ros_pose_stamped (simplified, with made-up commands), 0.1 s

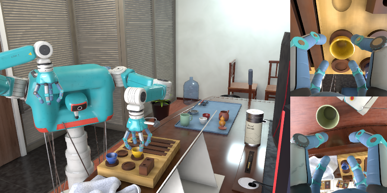R 310 -137 280, -1 0 -100, 24 97 0, 51, tips 0 -32 123, 32 0 123, 0 32 123, -32 0 123. L 537 162 93, 0 1 -100, 100 -9 -1, 58, tips 0 36 123, 36 0 123, 0 -36 123, -36 0 123. Base. Camera 1416 -214 564, -87 41 -26, 44 90 -3
right_pose: {position: {x: 0.3103, y: -0.1372, z: 0.2796}, orientation: {x: -0.122, y: -0.992, z: -0.001, w: 0.004}}
right_gripper: {position: 0.0509}
right_thumb: {thumb_x: 0.0000, thumb_y: -0.0322, thumb_z: 0.1230}
right_index: {index_x: 0.0320, index_y: 0.0000, index_z: 0.1229}
right_middle: {middle_x: 0.0000, middle_y: 0.0320, middle_z: 0.1229}
right_ring: {ring_x: -0.0320, ring_y: 0.0000, ring_z: 0.1229}
left_pose: {position: {x: 0.5368, y: 0.1625, z: 0.0929}, orientation: {x: -0.738, y: -0.675, z: -0.001, w: 0.005}}
left_gripper: {position: 0.0583}
left_thumb: {thumb_x: 0.0000, thumb_y: 0.0357, thumb_z: 0.1228}
left_index: {index_x: 0.0356, index_y: 0.0000, index_z: 0.1226}
left_middle: {middle_x: 0.0000, middle_y: -0.0359, middle_z: 0.1230}
left_ring: {ring_x: -0.0356, ring_y: 0.0000, ring_z: 0.1228}
base: {forward: 0.0000, left: 0.0000, turn_left: 0.000}

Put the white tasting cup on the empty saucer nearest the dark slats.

right_pose: {position: {x: 0.3100, y: -0.1367, z: 0.2798}, orientation: {x: -0.122, y: -0.992, z: 0.000, w: 0.004}}
right_gripper: {position: 0.0511}
right_thumb: {thumb_x: 0.0000, thumb_y: -0.0321, thumb_z: 0.1235}
right_index: {index_x: 0.0323, index_y: 0.0000, index_z: 0.1230}
right_middle: {middle_x: 0.0000, middle_y: 0.0323, middle_z: 0.1230}
right_ring: {ring_x: -0.0323, ring_y: 0.0000, ring_z: 0.1230}
left_pose: {position: {x: 0.5225, y: 0.1954, z: 0.1064}, orientation: {x: -0.738, y: -0.675, z: -0.001, w: 0.005}}
left_gripper: {position: 0.0582}
left_thumb: {thumb_x: 0.0000, thumb_y: 0.0358, thumb_z: 0.1228}
left_index: {index_x: 0.0358, index_y: 0.0000, index_z: 0.1226}
left_middle: {middle_x: 0.0000, middle_y: -0.0357, middle_z: 0.1229}
left_ring: {ring_x: -0.0357, ring_y: 0.0000, ring_z: 0.1227}
base: {forward: -0.0001, left: 0.0000, turn_left: 0.000}
